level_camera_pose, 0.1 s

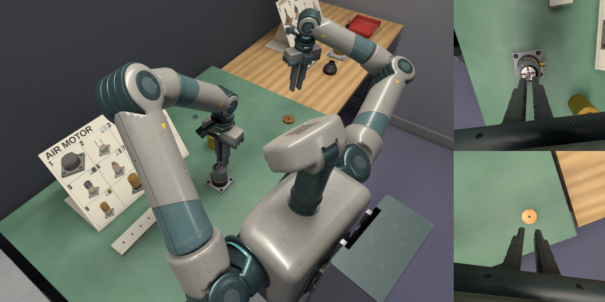R 272 766 1026, 0 100 0, 92 0 38, 19. L -8 838 708, 0 100 -1, -81 0 59, 12. Camera 1802, 1 74 67, 100 -1 0
R568691506500600500592500538019 L498710427500600499419500559012

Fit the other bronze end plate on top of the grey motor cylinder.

L498710427500600500419500559017
